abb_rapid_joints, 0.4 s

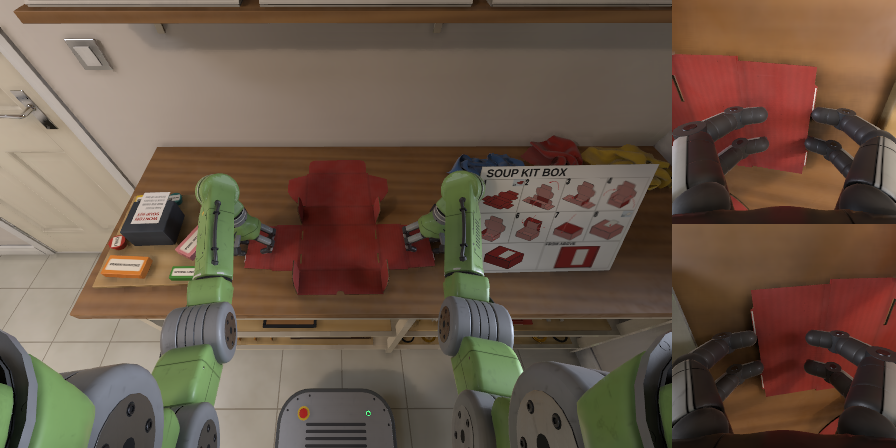R joints 11 1 51 47 51 -124 -57, 539 -251 10, 0 13 -99, -1 99 13, 48, tips 18 -35 133, 18 29 131, -18 30 131, -18 -31 131. L joints 8 -3 56 45 50 -122 -54, 532 231 9, 0 -13 -99, -1 99 -13, 43, tips 18 35 131, 18 -24 129, -18 -24 129, -18 31 131. Torso joints 771. Base. Head 0 55. Camera 107 0 746, 57 0 -82, 0 -100 0
T_ROB_R: MoveAbsJ [10.8,1.0,50.6,46.7,50.6,-123.9,-57.2], vmax, fine, tool0;
T_ROB_R: g_MoveTo 48.5;
T_ROB_R: Set_thumb [18.5,-35.0,132.5];
T_ROB_R: Set_index [18.4,29.5,130.7];
T_ROB_R: Set_middle [-18.4,29.8,130.6];
T_ROB_R: Set_ring [-18.4,-31.4,131.1];
T_ROB_L: MoveAbsJ [8.4,-3.1,55.7,45.1,49.8,-122.3,-54.3], vmax, fine, tool0;
T_ROB_L: g_MoveTo 43.1;
T_ROB_L: Set_thumb [18.5,35.1,131.3];
T_ROB_L: Set_index [18.4,-23.9,128.8];
T_ROB_L: Set_middle [-18.4,-23.9,128.8];
T_ROB_L: Set_ring [-18.4,31.5,131.0];
Set_torso [770.7];
Set_base [0.0,0.0,0.0];
Set_head [0.0,55.0];

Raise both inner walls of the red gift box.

T_ROB_R: MoveAbsJ [9.4,-0.8,55.5,46.4,53.9,-128.1,-52.5], vmax, fine, tool0;
T_ROB_R: g_MoveTo 33.1;
T_ROB_R: Set_thumb [18.5,-19.6,127.7];
T_ROB_R: Set_index [18.4,29.4,131.1];
T_ROB_R: Set_middle [-18.4,29.5,130.8];
T_ROB_R: Set_ring [-18.4,-28.1,130.5];
T_ROB_L: MoveAbsJ [7.1,-4.5,60.2,44.6,52.7,-126.3,-50.1], vmax, fine, tool0;
T_ROB_L: g_MoveTo 30.3;
T_ROB_L: Set_thumb [18.5,28.1,129.6];
T_ROB_L: Set_index [18.4,-24.2,128.5];
T_ROB_L: Set_middle [-18.4,-24.2,128.5];
T_ROB_L: Set_ring [-18.4,24.4,128.5];
Set_base [-0.2,0.2,0.0];
